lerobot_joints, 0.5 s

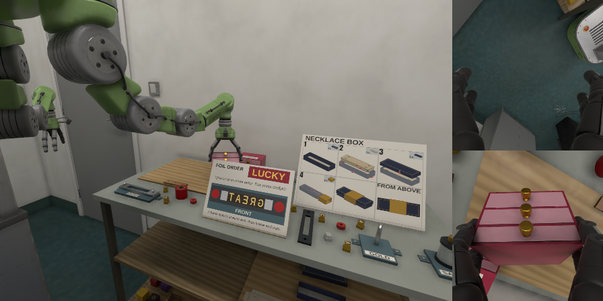R joints 6 38 26 41 119 144 -2, 628 -269 135, -11 -6 -99, -47 88 0, 126, tips 19 -72 146, 18 70 147, -18 70 147, -18 -72 146. L joints 54 -4 79 35 56 -142 52, 358 566 155, 0 -1 -100, -64 -77 0, 126, tips 18 84 140, 18 -84 141, -18 -84 141, -18 84 141. Torso joints 730. Base. Camera -246 -673 456, 87 40 -28, 42 -91 1
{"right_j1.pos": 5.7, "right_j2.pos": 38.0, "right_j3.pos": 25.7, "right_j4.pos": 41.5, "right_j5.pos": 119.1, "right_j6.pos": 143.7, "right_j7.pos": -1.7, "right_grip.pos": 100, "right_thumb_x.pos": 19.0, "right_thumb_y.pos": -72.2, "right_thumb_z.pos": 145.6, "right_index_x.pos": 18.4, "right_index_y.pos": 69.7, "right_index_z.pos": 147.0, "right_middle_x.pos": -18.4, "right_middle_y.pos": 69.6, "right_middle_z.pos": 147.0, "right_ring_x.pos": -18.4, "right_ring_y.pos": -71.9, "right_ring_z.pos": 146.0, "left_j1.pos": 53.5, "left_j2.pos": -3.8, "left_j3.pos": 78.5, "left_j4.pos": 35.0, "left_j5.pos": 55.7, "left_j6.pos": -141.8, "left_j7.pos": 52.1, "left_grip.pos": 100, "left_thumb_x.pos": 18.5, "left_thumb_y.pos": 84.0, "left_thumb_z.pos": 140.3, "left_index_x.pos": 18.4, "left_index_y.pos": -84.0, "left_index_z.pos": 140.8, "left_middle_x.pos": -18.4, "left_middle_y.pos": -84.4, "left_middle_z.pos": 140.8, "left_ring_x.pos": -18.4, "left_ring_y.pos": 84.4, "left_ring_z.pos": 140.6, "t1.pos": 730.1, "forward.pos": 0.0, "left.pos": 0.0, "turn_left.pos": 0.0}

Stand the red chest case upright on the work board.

{"right_j1.pos": 12.2, "right_j2.pos": 17.6, "right_j3.pos": 23.8, "right_j4.pos": 76.4, "right_j5.pos": 137.7, "right_j6.pos": 127.6, "right_j7.pos": 33.1, "right_grip.pos": 88, "right_thumb_x.pos": 18.7, "right_thumb_y.pos": -62.9, "right_thumb_z.pos": 148.6, "right_index_x.pos": 18.9, "right_index_y.pos": 51.1, "right_index_z.pos": 151.9, "right_middle_x.pos": -18.4, "right_middle_y.pos": 49.4, "right_middle_z.pos": 151.8, "right_ring_x.pos": -17.4, "right_ring_y.pos": -47.9, "right_ring_z.pos": 152.0, "left_j1.pos": 53.5, "left_j2.pos": -3.7, "left_j3.pos": 78.4, "left_j4.pos": 35.0, "left_j5.pos": 55.6, "left_j6.pos": -141.7, "left_j7.pos": 52.0, "left_grip.pos": 100, "left_thumb_x.pos": 18.5, "left_thumb_y.pos": 84.4, "left_thumb_z.pos": 139.9, "left_index_x.pos": 18.4, "left_index_y.pos": -83.9, "left_index_z.pos": 140.9, "left_middle_x.pos": -18.4, "left_middle_y.pos": -85.1, "left_middle_z.pos": 140.3, "left_ring_x.pos": -18.4, "left_ring_y.pos": 84.7, "left_ring_z.pos": 140.0, "t1.pos": 730.2, "forward.pos": 0.0, "left.pos": -0.2, "turn_left.pos": 0.0}
